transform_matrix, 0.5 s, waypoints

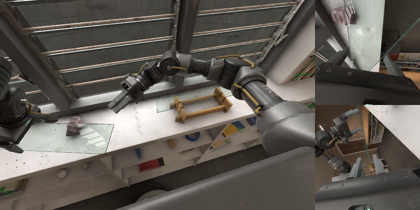R 458 54 225, -46 85 -26, 20 -18 -96, 32. L 442 348 200, 17 37 -91, -94 34 -4, 103. Base. Camera 125 -20 614, 61 -17 -78, -27 -96 0
right matrix: 0.863 0.204 -0.462 0.458 0.497 -0.178 0.849 0.054 0.091 -0.963 -0.255 0.225; gripper: 0.032
left matrix: -0.290 -0.941 0.174 0.442 -0.867 0.335 0.369 0.348 -0.405 -0.044 -0.913 0.200; gripper: 0.103
base: 0.000 0.000 0.000

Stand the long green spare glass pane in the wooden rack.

right matrix: 0.898 -0.018 -0.439 0.448 0.432 -0.153 0.889 0.130 -0.083 -0.988 -0.130 0.233; gripper: 0.036
left matrix: -0.380 -0.903 0.202 0.404 -0.847 0.428 0.317 0.239 -0.373 -0.051 -0.927 0.233; gripper: 0.093
